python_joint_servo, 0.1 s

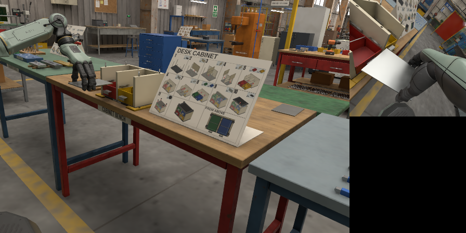R joints -36 2 108 -38 -103 75, 487 145 954, 0 1 -100, 64 -77 0, 102, tips 19 -4 149, 27 117 151, 5 116 150, -16 116 146. Torso joints 793. Base. Camera 611 -1019 1233, 22 91 -34, 97 -22 6
arm.servo_j([-0.626, 0.034, 1.885, -0.661, -1.800, 1.306])
arm.gripper.move(0.102)
arm.move_thumb(0.019, -0.004, 0.149)
arm.move_index(0.027, 0.117, 0.151)
arm.move_middle(0.005, 0.116, 0.150)
arm.move_ring(-0.016, 0.116, 0.146)
torso.move(0.793)
base.move(0.000, 0.000, 0.000)

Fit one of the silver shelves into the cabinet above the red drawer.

arm.servo_j([-0.624, 0.038, 1.880, -0.657, -1.793, 1.306])
arm.gripper.move(0.087)
arm.move_thumb(0.018, 0.022, 0.152)
arm.move_index(0.027, 0.102, 0.152)
arm.move_middle(0.005, 0.108, 0.150)
arm.move_ring(-0.016, 0.111, 0.146)
